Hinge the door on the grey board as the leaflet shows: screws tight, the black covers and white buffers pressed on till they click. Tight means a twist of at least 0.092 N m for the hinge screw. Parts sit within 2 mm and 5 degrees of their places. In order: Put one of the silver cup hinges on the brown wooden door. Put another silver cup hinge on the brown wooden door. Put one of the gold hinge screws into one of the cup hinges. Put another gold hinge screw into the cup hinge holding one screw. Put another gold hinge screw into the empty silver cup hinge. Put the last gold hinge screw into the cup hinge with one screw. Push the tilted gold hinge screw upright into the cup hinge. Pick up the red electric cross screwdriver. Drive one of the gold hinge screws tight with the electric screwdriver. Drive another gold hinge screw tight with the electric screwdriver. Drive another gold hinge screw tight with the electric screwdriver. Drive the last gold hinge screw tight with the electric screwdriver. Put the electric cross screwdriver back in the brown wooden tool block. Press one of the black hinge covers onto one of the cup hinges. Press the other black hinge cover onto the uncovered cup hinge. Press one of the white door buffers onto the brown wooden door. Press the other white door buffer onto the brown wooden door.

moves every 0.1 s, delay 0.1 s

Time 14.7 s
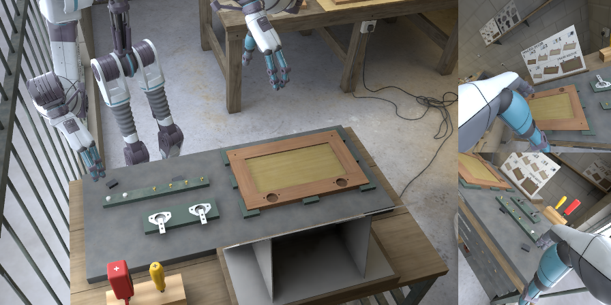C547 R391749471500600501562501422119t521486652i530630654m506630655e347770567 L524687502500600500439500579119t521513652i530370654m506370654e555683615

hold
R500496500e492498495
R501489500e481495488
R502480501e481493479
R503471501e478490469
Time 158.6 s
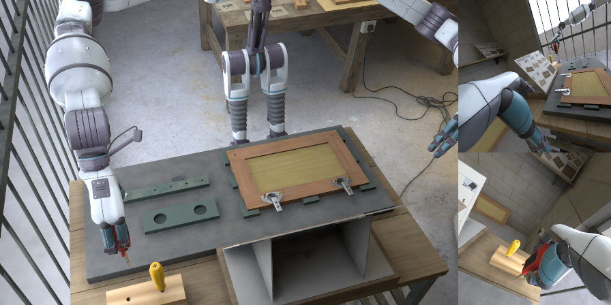C547 R438712386500600499521499402036t522529653i530585654m506587654e399637519 L657726469458590493559533573119t521514652i530370654m506370654e690702599

R531499540501497500500
R540498533501497499500
R544500529501497500500e496495506
R545499527501497500500e500492502
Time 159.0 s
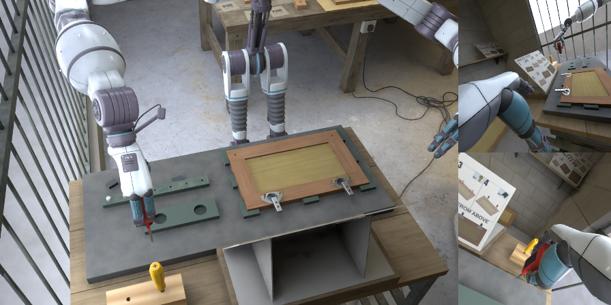C547 R454712401500600499525499403036t522529653i530585654m506587654e393636526 L657726468458590493559533574119t521514652i530370654m506370654e690702599

R546498526501496500500
R546499527501496500500
R545500527501497499500e504496496
R545499526501497499500e506495494
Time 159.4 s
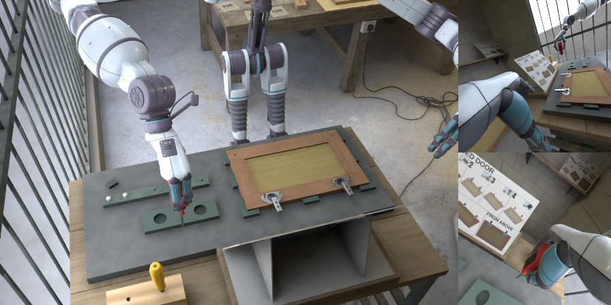C547 R474712413500600500530500405036t522529653i530585654m506587654e394634525 L657726468458590493559533574119t521514652i530370654m506370654e690702599

R545499526500496500500e508495492
R545499527500496500500e510493491
R545498526501496500500e511493490
R545498526501497500500e513493488
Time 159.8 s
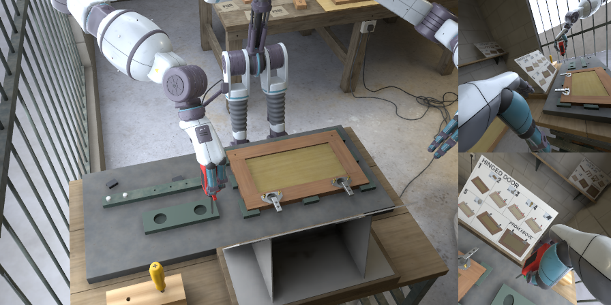C547 R494711424500600500535500406036t522529653i530585654m506587654e398631521 L657726468458590493559533573119t521514652i530370654m506370654e690702599

R545501527501497500500e515494486
R545500526500496500500e516493486
R545498526500496499500e519492485
R543499526500497499500e521493484
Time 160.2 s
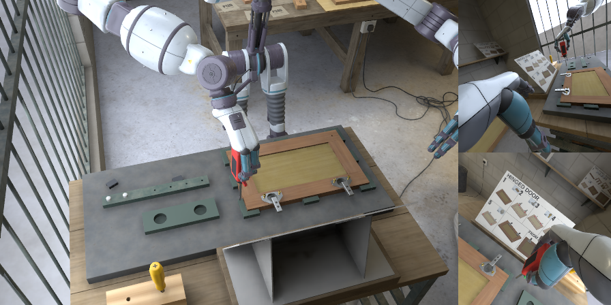C547 R514712435500600500540500408036t522529653i530585654m506587654e405628514 L657726468458590493559533574119t521514652i530370654m506370654e690702599

R537503523500497500500e519496485
R530506518e517498487
R517509510e511501491
R506511504e505503495
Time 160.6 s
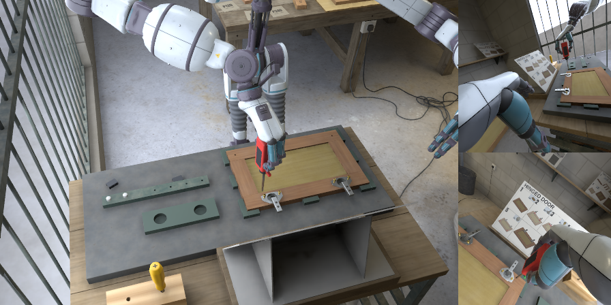C547 R527714443500600500542500409036t522529653i530585654m506587654e412627509 L658726468458590493559533573119t521514652i530370654m506370654e690702599

R500508501
R500499499500499499500
R500497500
hold
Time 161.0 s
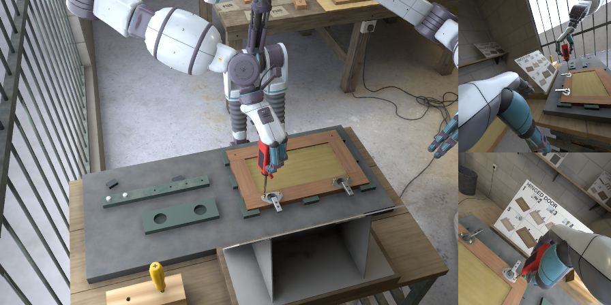C547 R527716443500600500543500410036t522529653i530585654m506587654e413628508 L657726468458590493559533574119t521514652i530370654m506370654e690702599

hold
hold
R500501500
R500503500
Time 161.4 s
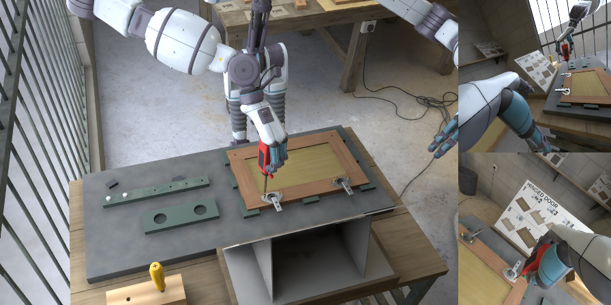C547 R528717443500600500543500410036t522529653i530585654m506587654e413628508 L657726468458590493559533574119t521514652i530370654m506370654e690702599

R500503500
R501502500
R501502500
R500502500
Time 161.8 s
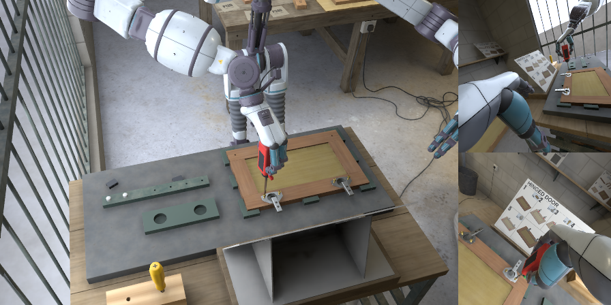C547 R528719443500600500543500410036t522529653i530585654m506587654e413629508 L657726468458590493559533574119t521514652i530370654m506370654e690702599

R499503500
R500504501
R500505501
R500507500
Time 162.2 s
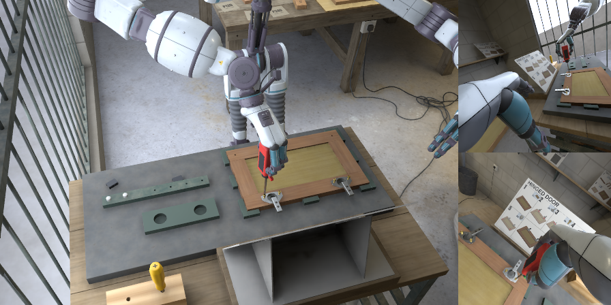C547 R528719443500600500543500410036t522529653i530585654m506587654e413629508 L657726469458590493559533573119t521514652i530370654m506370654e690702599

hold
R499507500
hold
R498507500
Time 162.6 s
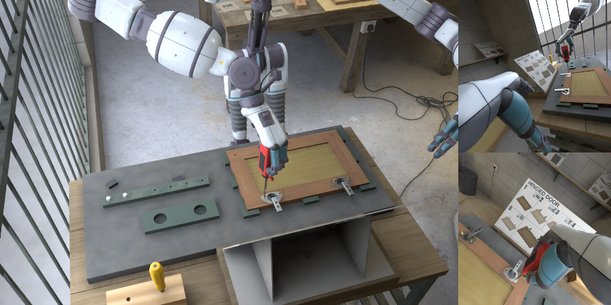C547 R528719443500600500543500410036t522529653i530585654m506587654e413630507 L657727469458590493559533574119t521514652i530370654m506370654e690703599

R498508500
hold
hold
R499507500
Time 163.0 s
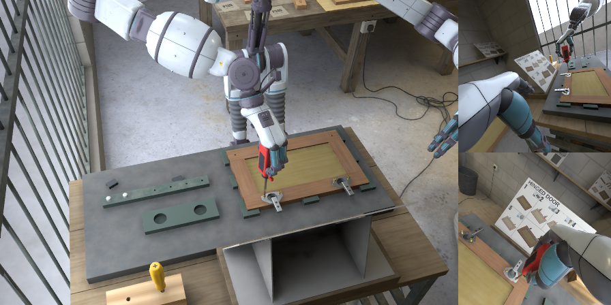C547 R528720443501600500543500410036t522529653i530585654m506587654e413630507 L657726469458590493559533574119t521514652i530370654m506370654e690703599

hold
R499507500
hold
R499508499
